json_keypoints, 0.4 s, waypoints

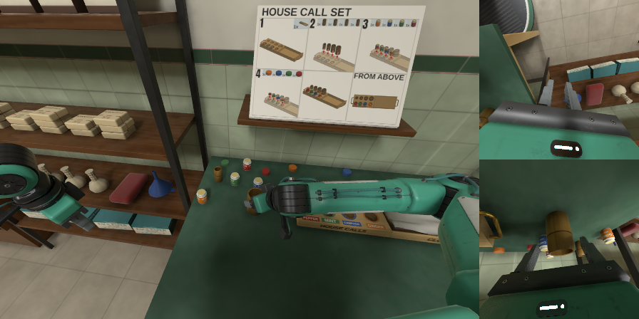R 518 -133 908, 62 19 -76, -28 96 1, 84. L 439 339 999, 13 -1 -99, 59 81 7, 24. Base. Head -8 40. Camera 138 -11 1416, 76 -11 -64, -14 -99 0
{"right": {"points": [443.7, -156.5, 999.2, 532.6, -183.0, 907.0, 503.1, -83.3, 908.5]}, "left": {"points": [423.0, 340.9, 1118.4, 451.6, 357.1, 1000.9, 425.9, 321.7, 998.0]}, "base": [0.0, 0.0, 0.000], "head": [-0.139, 0.698]}

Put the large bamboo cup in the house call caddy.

{"right": {"points": [464.0, -148.8, 985.8, 552.8, -175.4, 893.6, 523.4, -75.7, 895.2]}}
